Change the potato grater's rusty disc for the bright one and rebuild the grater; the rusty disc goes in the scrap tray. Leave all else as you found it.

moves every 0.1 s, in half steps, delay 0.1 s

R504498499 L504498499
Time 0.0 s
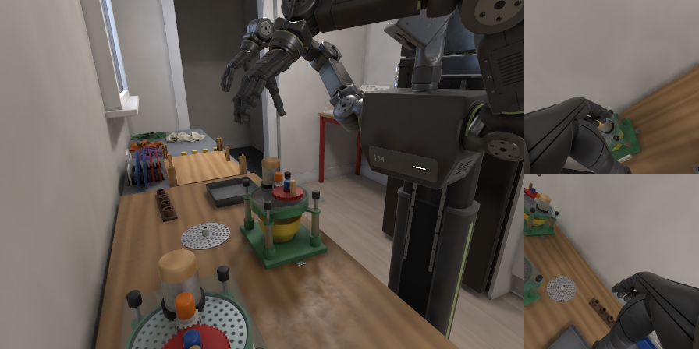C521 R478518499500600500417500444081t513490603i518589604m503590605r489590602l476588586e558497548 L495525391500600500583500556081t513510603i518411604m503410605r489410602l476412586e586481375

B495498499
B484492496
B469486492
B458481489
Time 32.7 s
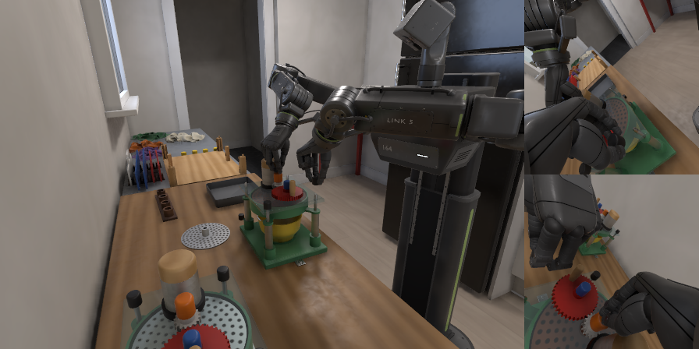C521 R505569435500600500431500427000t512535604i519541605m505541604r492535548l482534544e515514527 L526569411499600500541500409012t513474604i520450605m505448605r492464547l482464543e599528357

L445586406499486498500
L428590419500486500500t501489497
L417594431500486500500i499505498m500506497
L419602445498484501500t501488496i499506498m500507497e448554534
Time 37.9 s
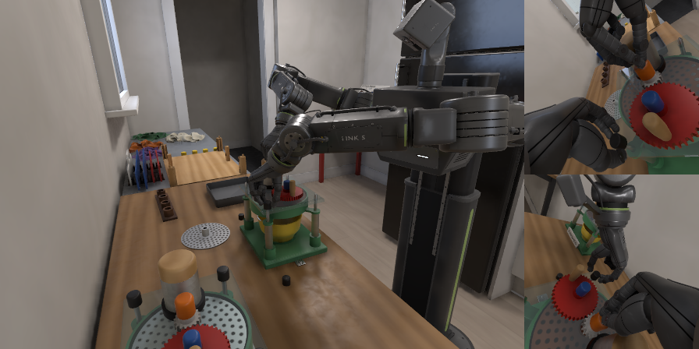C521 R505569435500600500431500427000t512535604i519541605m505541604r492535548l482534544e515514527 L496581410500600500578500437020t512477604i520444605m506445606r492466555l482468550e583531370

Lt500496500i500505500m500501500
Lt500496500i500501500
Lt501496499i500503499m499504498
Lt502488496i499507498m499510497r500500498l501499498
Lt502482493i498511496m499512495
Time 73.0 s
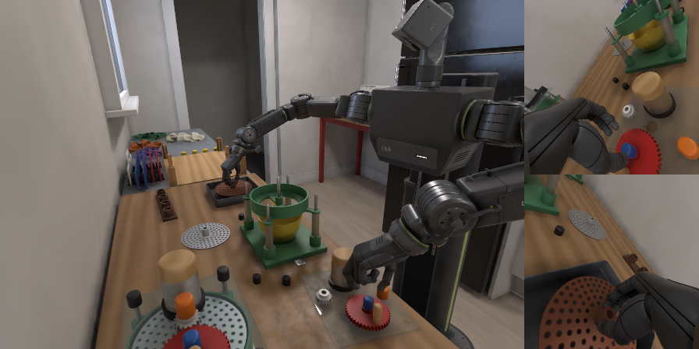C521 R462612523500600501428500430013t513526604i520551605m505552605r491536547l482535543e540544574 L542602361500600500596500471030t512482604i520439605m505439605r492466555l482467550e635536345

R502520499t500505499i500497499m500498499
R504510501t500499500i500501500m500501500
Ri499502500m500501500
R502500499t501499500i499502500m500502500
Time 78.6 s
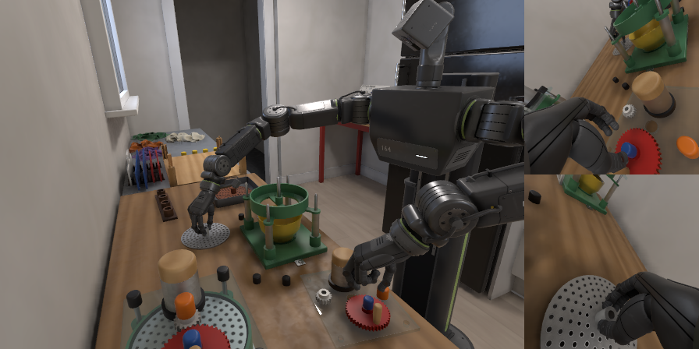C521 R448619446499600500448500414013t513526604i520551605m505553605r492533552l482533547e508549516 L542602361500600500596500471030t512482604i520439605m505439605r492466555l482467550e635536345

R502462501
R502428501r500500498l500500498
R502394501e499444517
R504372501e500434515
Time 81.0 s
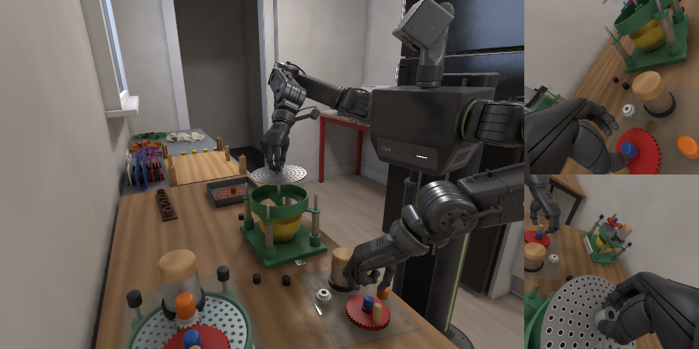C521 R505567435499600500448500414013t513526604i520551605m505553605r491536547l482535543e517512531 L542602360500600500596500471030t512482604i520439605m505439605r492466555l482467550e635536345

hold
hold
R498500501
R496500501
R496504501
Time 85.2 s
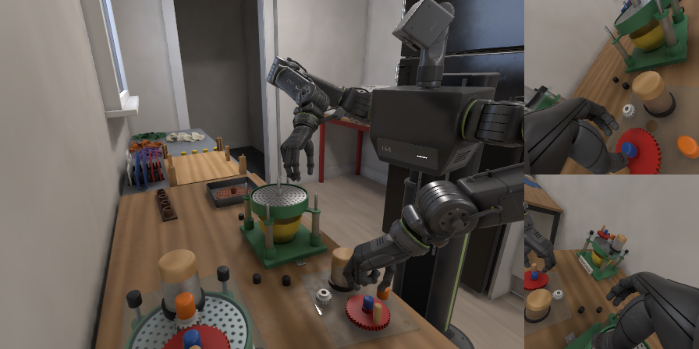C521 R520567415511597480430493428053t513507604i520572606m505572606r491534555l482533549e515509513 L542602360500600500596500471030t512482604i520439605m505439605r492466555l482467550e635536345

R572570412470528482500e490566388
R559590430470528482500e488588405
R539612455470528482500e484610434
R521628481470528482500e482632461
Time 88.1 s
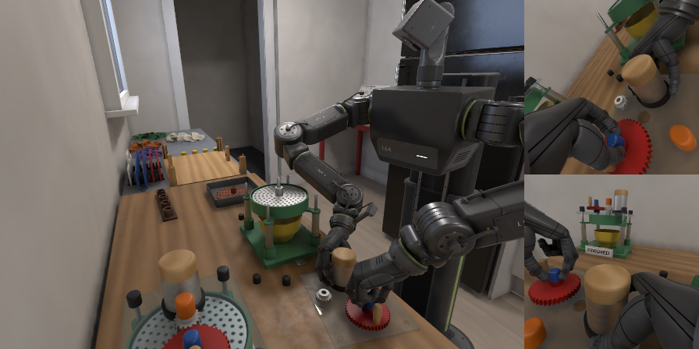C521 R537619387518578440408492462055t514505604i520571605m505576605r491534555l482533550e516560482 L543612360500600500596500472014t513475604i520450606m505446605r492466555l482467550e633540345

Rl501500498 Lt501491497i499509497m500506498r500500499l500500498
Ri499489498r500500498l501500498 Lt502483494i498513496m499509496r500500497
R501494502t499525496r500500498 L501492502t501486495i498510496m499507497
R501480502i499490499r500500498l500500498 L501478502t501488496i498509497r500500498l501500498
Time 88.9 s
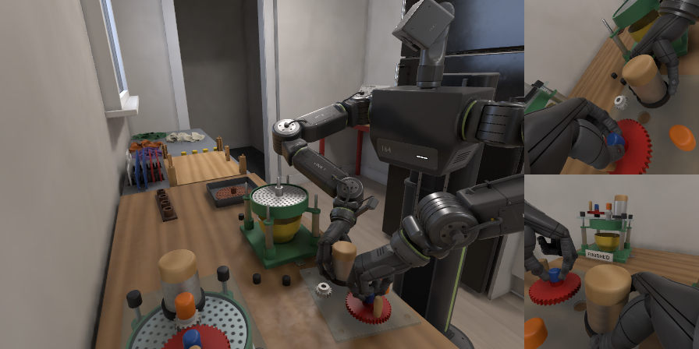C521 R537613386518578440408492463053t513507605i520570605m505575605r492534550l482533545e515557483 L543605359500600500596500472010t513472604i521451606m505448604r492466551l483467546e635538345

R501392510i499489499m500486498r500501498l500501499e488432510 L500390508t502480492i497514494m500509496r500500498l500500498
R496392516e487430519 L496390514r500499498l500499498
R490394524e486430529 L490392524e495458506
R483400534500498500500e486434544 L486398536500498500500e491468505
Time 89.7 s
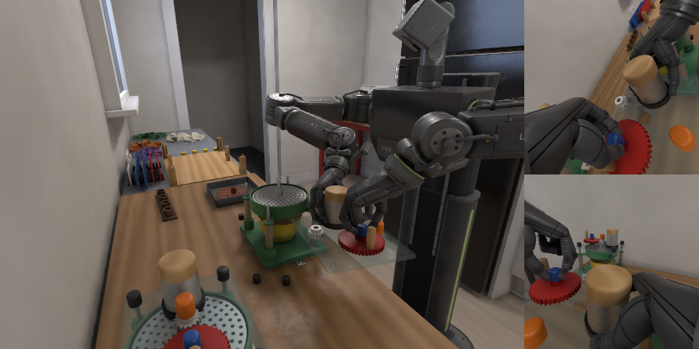C521 R533582394518578440408492461053t513507605i520569605m505575605r492535547l482535543e510536492 L539574368499600500596501474009t513472604i521452606m505448605r492465547l482466543e635526346

R455440578498494501500e494462604 L461440580500494500500e443454519
R454446583498494501500e500468606 L461446585498494501500
R452448583500494500500 L459448585498494501500
R452448585500494500500 L459450587500494500500
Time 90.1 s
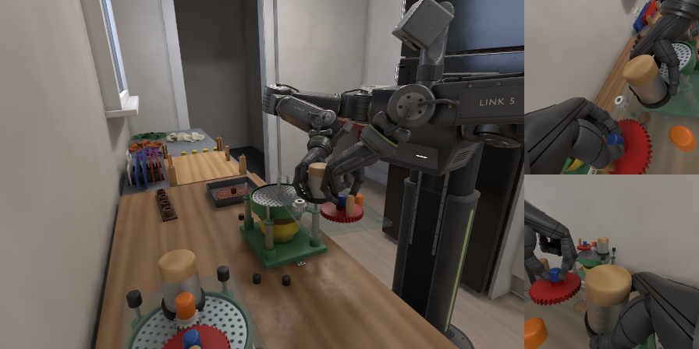C521 R525573406521578441409492458053t514507605i520569605m505575605r492535547l482535543e509529509 L532565380500600500597500477009t513472604i521452606m505448604r491464547l482465543e627519349

R452448585500494500500 L459450585500494500500
R452448583500494500500 L459450585e435456540
R454450583500494500500 L459450585500496500500e436456544
R454450583500494500500 L459450585500494500500e437456548
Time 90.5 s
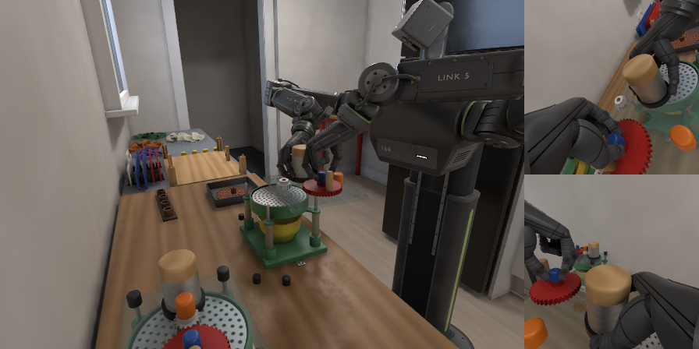C521 R517565420523578442411493455052t514507605i520569605m505575605r492535547l482535543e511526527 L525557394500600500598500480009t513472604i521452606m505449604r491464547l482465543e616512354

R454450583500494500500 L461450585501494502500e438460552
R454450583500494500500 L461452585501494502500e439462556
R452458583500494500500 L459460587501494502500e438468558
R450472586498494501500 L457474588500494500500e435474561
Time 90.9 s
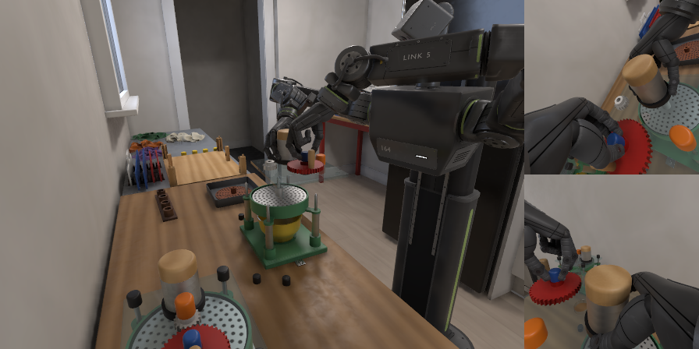C521 R509557433525578443412493452052t513507605i520569605m505575605r492535547l482535543e517525543 L518550407500600500599500483009t512472604i521452606m505449604r491464547l482465543e607505362

R453500581499494502500 L460500583500494500500e436484559
R460532568501494502500 L467534570e442498549
R471562548 L476564553501496502500
R481582529 L488584531501496502500
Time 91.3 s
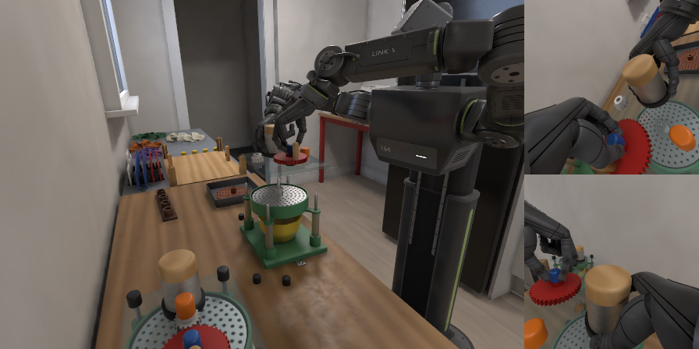C521 R502558446527578443414492449052t513507604i520569605m505575605r492535547l482535543e523530556 L511551420500600500599500487009t512472604i521452606m505449604r491464547l482465543e597501372

R493584512500498500500 L496584514
R500574506t504524496m500487498r500501500 L502574506
R503552503 L504552501
R505528503 Li496514494m500508497r500499500
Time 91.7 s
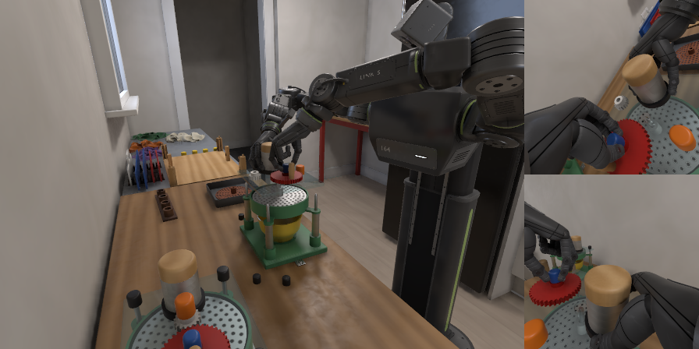C521 R499572448527578443415493448052t513507604i520569605m505575605r492536547l482535543e524535559 L509564423500600500599500488009t512472604i521452606m505449604r491464547l482465543e592505373

hold
hold
R504498499
hold
hold
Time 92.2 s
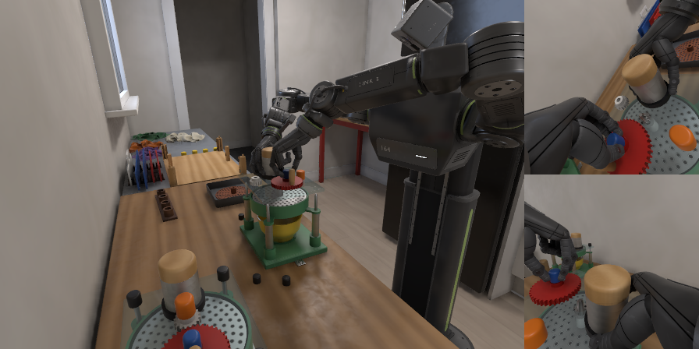C521 R500574448528578443415493448053t514507604i520569605m505575605r492536547l482535543e524536559 L509567423499600500599501488009t512472604i521452606m505448605r491464547l482465543e591507373

hold
hold
R504496499
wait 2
R504496499 L504498501
R506498498e496494495
R506500500e499490496 L507502502
R506504500e497494497 L507504502e497500505
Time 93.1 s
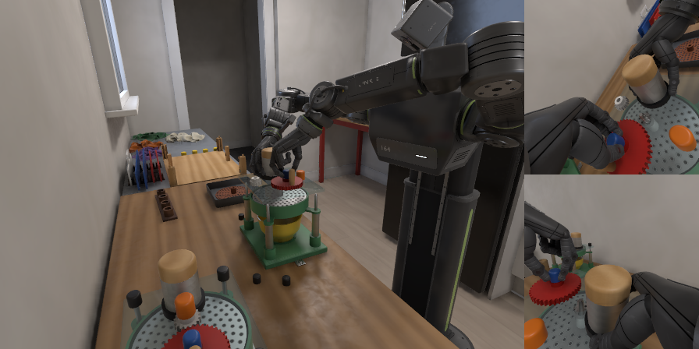C521 R500575448527578443415493448052t514507604i520569605m505575605r492536547l482535543e524536559 L509567423499600500599501488009t512472604i521452606m505448605r491464547l482465543e591506373

R506508500 L507510502t504479492e497504503
R504508499 L506510500e495502504
R504510499 L504512501
R504510499 L504512501
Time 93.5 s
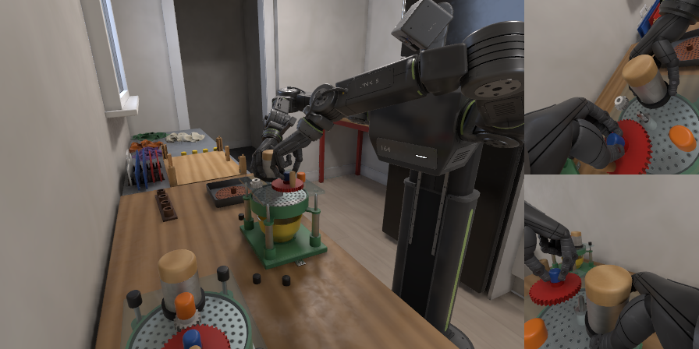C521 R500576448528578443415493448052t513507604i520569605m505575605r492536547l482535543e524535558 L510569423499600500599501488009t512472604i521453606m505449605r491464547l482465543e591506373

R504512499 L504510501
R504512499 L504510501
R504510499 L504512501
R504510499 L504512499
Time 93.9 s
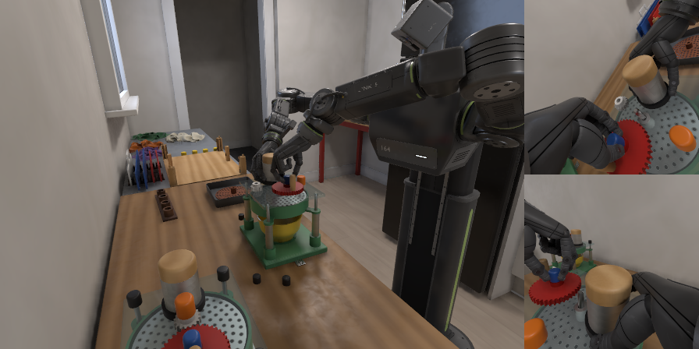C521 R500579448528578443415493448052t513507604i520569605m505575605r492536547l482535543e524536558 L510571423499600500599501488009t512472604i521453606m505449605r491464547l482465543e590507373

R504510499 L504512499
R504512499 L504512499i496515493
R502510499 L504510501
R502506501 L504506501
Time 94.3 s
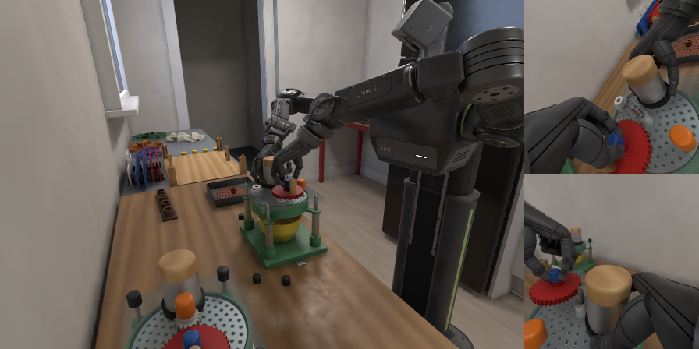C521 R500581448528578443415493448052t513507604i520569605m505575605r492536547l482535543e524537558 L510573423499600500599501488009t512473604i521453606m505449605r491464547l482465543e589508373

hold
hold
hold
hold
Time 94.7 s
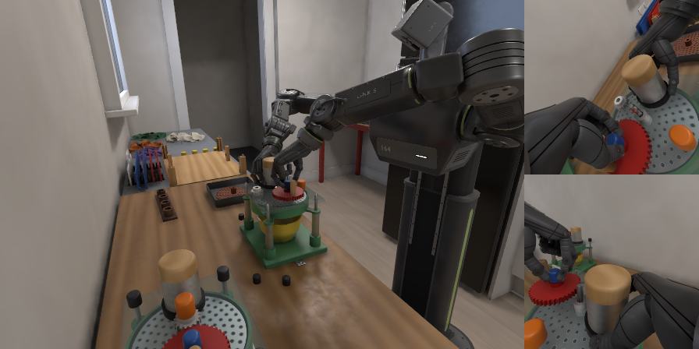C521 R500582448528578443415492448052t514507604i520569605m505575605r492536547l482535543e524537558 L510574423499600500599501488009t512473604i522454605m505449605r491464547l482465543e589509373

R504500499t502512500i499494500m500493500 L502500501t502489496i497507497m500504498
R504498499t499500500i499500500m499500500 Lt501500500i500500501m500501500
Rt500499500i500501500m500501500 Lt500501500i500499500m500499500
Rt500499500i500502500m500502500 L504498499t500501500i500499499m500498500
Rt500498500i500502500m500502500 Lt500501500i500498499m500498500
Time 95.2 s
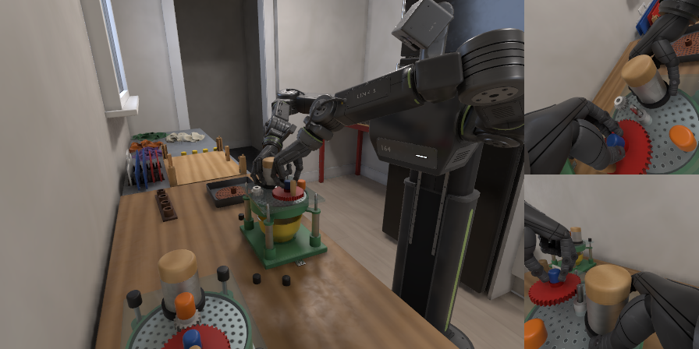C521 R500582448527578443415492448056t514505604i520570605m505576605r492536547l482535543e524537558 L510574423499600500599501488012t512475604i522452606m505448605r491464547l482465543e589509373

R502496501t500498500i500503500m500502500 L504496499t501502500i500497500m500497500
R494478514t500491500i500510500m500507500r500498502l500499503 L504478499t501508500i500488500m500491500r500502502l500500502
R486456531501498502500t499492500i500511500m500507500r500498503 L502456499t501506500i499489500r500501502l500501502
R480440544t499495500i500507500m500504500r500498506l501498505 L491428505500498500500i499493500m500496500r500502505l501502505
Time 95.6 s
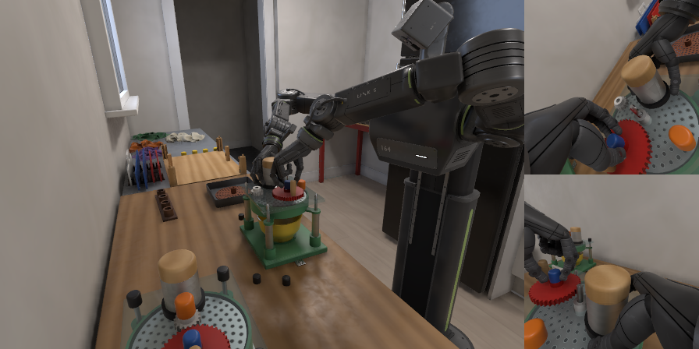C521 R500581449528578443415493448064t514501605i520575606m505580606r492536548l482535543e524537558 L510573423500600500599500488020t512478604i522447605m505443605r491464548l482465543e589509373

R479436548i500501500m500499500l500500503 L479416513i499498500m500501500r500500504l500501503e495472526
R486452536t500501500l500500502 L454444526500496500500r500500503
Rt500501500m500498500r500500502l500500501 L430486540500496500500t500503500i499497500m500498500r500500502l500500501
Rr500500502 L413530545500494500500t500505500i499494500m500494500l500500501
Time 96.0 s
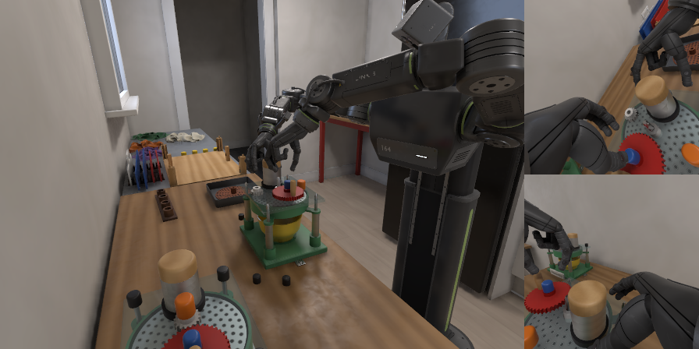C521 R496572456527578444415492448073t513496605i520582606m505583606r492534553l482534548e529537564 L507562425500600500599500489029t513482604i521440605m505440605r491465552l482467547e589505376

Rl500500501 L413554545500494500500t500505500r500500502l501500501
L433562535501494502500l501500501
Rl501500501 L457558525r500500501l500500501
L481540512l500500501e476522526
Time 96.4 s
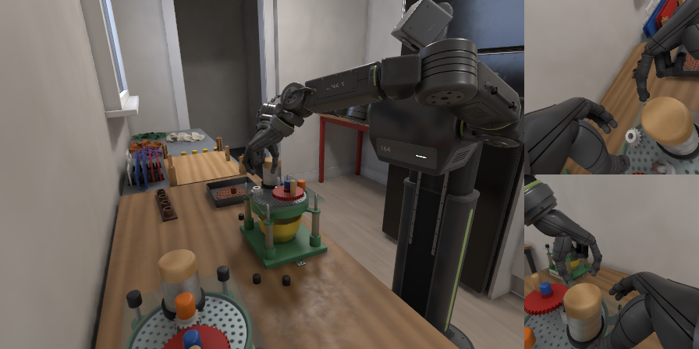C521 R496571456527578444415492448072t513497605i520581606m505582605r492534555l482533549e529537564 L493569432501600500600499492040t512487604i520434605m505434605r492466555l482467548e578512387

L493522506r500501501l500500501e488508516
Le494502508
hold
hold
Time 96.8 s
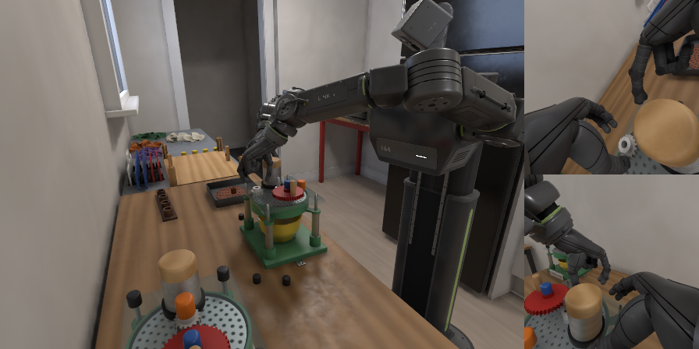C521 R496571456527578444415492448072t513497605i520581606m505582605r492534555l482533550e529537564 L490574433500600500600500493040t512487604i520434605m505434605r492466556l482467550e575514390

hold
hold
L504498499
L505498496
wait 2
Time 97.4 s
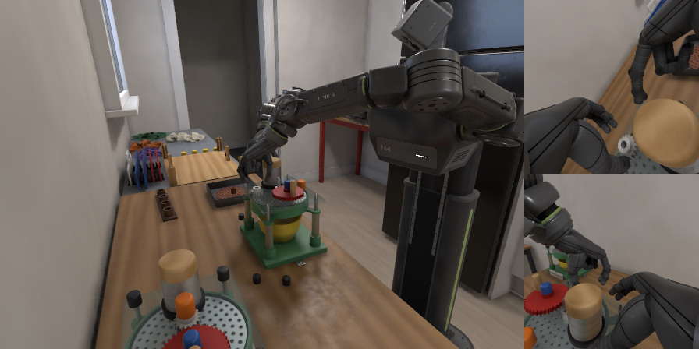C521 R496571456527578444415492448072t513497605i520581606m505582605r492534555l482533550e529536564 L490574433500600500600500493040t512487604i520434605m505434605r492466556l482467550e575514389

hold
L504498499
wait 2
L502514499
L500528500
L500538500
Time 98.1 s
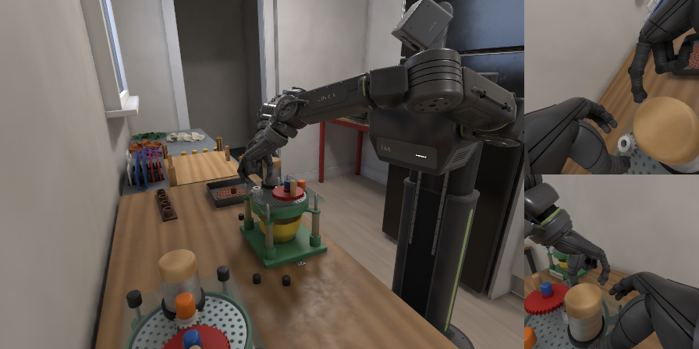C521 R496571456527578444415492448072t513497605i520581606m505582605r492534555l482533550e529536564 L490575433500600500600500493040t512487604i520434605m505434605r492466556l482467550e575514389

L500538500t500497500i500503500m500502500
L502532499t500492500i500508500m500508500
L502526499t500488500i500512500m500512500
L504516501t500489500i500512500m500512500
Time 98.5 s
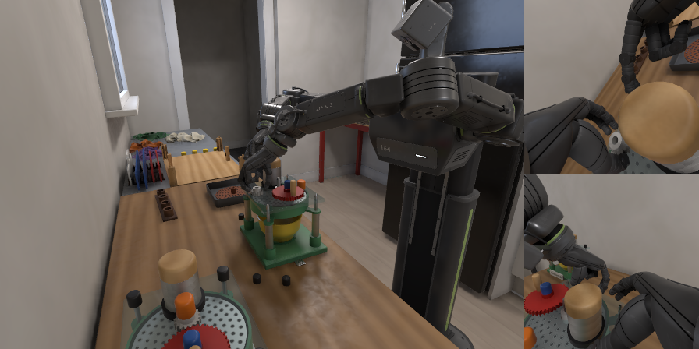C521 R496571456527578444415492448072t513497605i520581606m505582605r492534555l482533550e529536564 L490581433500600500600500493030t513482604i520439606m505439605r492466556l482467550e574517389

Lt500495500i500501500m500505500
Lt501496499i500501499m500499499r500500499
Lt501490497i499503498m500501498r500500498l501500498
Lt501488496i499506498m500503498r500500497
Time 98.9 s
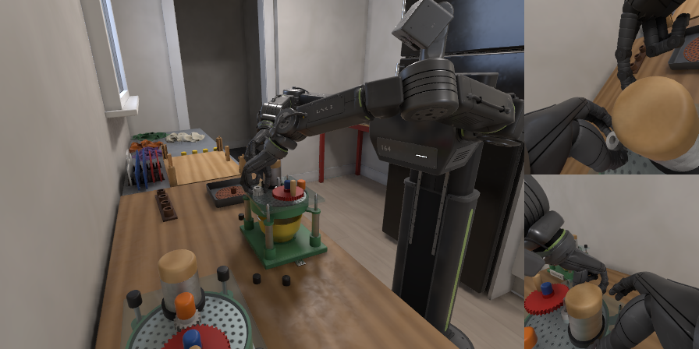C521 R496571457527578444415492448072t513497605i520581606m505582605r492534555l482533550e529536564 L490582433499600500600501493025t512480605i520443606m505442605r492466555l482467550e573518389

Lt501489497m500504499
Lt501488498i499507499m500506499r500500498l500500498
Lr500500498
L504490499r500500498l500500498
L504472499
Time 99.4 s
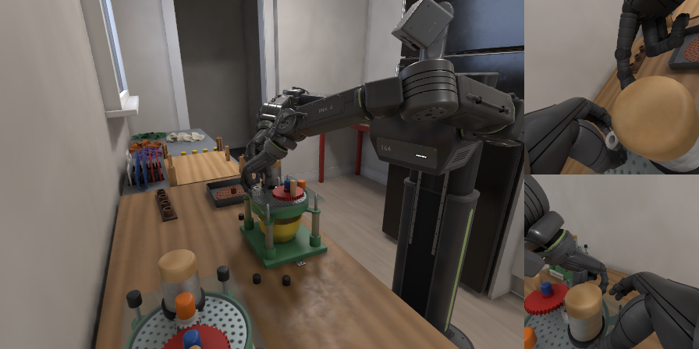C521 R496571456527578444415492448072t513497605i520581606m505582605r492534555l482533550e529536564 L490582433500600500600500493023t512479605i520443606m505443605r492467552l482467546e573518389

L505444496500496500500t502488497r500500498l500499498
L510414491500488500500e518454505
L529408479500482500500r500500498l500499498
L556426464500476500500
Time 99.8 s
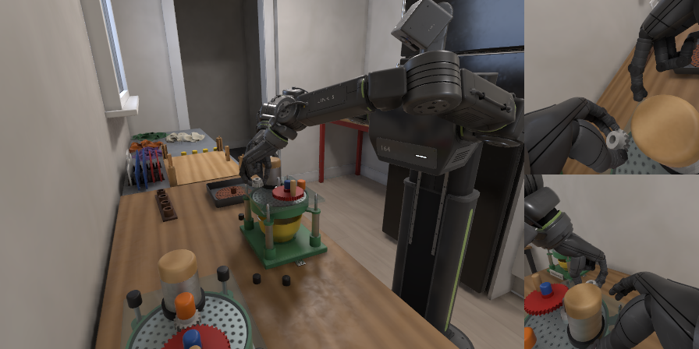C521 R496571456527578444415492448072t513497605i520581606m505582605r492534555l482533550e529536564 L490573433500600500600500497023t513479605i520443606m505443605r492467550l482466544e575515389

L574454476500474500500
L579480514500472500500t500488497i499507498r500499499l500499499
L566504539500474500500
L544526543499478498500e493478533
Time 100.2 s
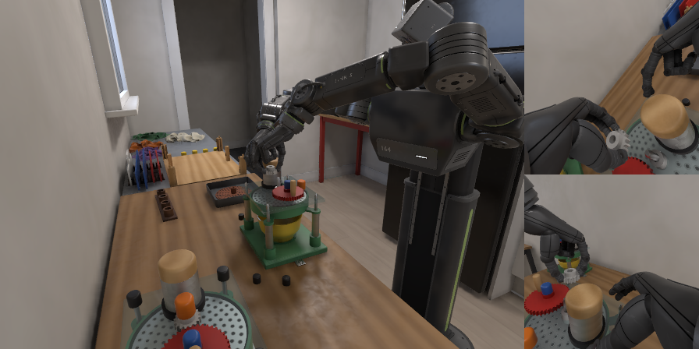C521 R496571456527578444415492448072t513497605i520581606m505582605r492534555l482533550e529537564 L501566431499600500599501511023t513479605i520443606m505443605r492466548l482465543e582505386

L523534529499484498500
L512526513t501488497r500499499
hold
hold
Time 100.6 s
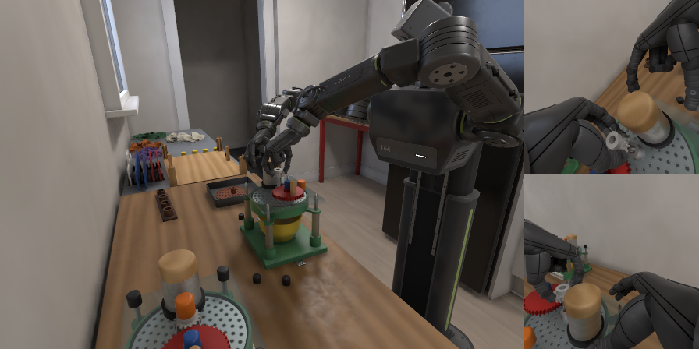C521 R496571457527578444415492448072t513497605i520581606m505582605r492534555l482533550e529536564 L504570436500600500598500519023t513479605i520443606m505443605r492465547l482465543e581502390

L504500499
Lr499499500
hold
hold
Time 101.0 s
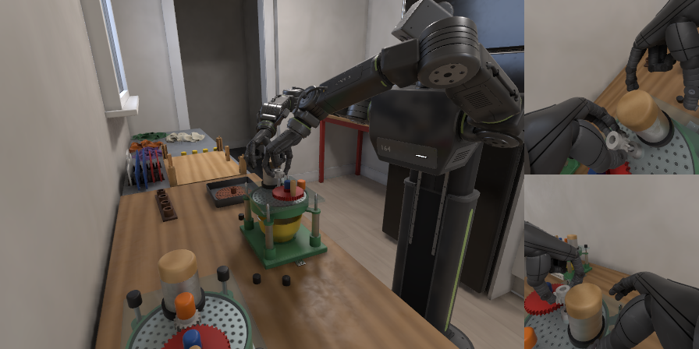C521 R496571456527578444415492448072t513497605i520581606m505582605r492534555l482533550e529536564 L505571436500600500598500520023t513479605i520443605m505443605r491465547l482465543e581502391

L502500499
L501502498
L501506498
L502510499
L502512499
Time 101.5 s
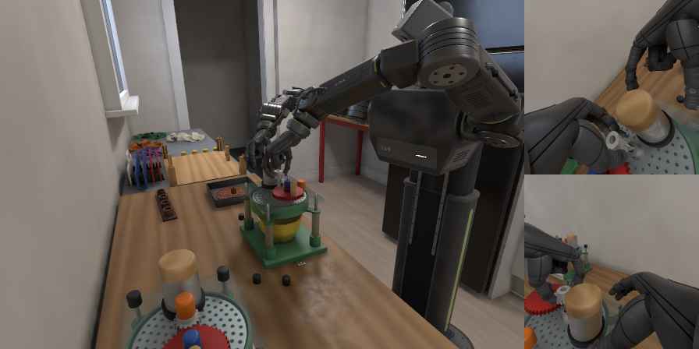C521 R496571456527578444415492448072t513497605i520581606m505582605r492534555l482533550e529536564 L504571435500600500598500520023t513479605i520443605m505443605r491464547l482465543e581502391

L504512499
L504512499
L504512499
L502512499
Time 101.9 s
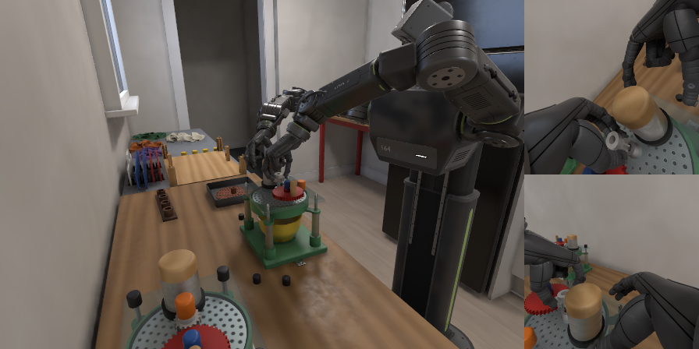C521 R496571457527578444415492448072t513497605i520581606m505582605r492534555l482533550e529536564 L504574435500600500598500520023t513479605i520443605m505443605r491464547l482465543e580503391

L502512499
L502512499
L504512499
L504512499
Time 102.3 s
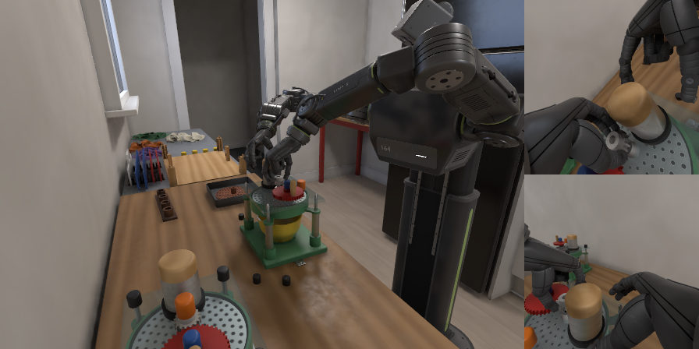C521 R496571456527578444415492448072t513497605i520581606m505582605r492534555l482533550e529536564 L504576436500600500598500520023t513479605i520443605m505443605r491464547l482465543e579504391

L504512499
L502512499
L504512499
L504510499t501494498i499503499m500502499
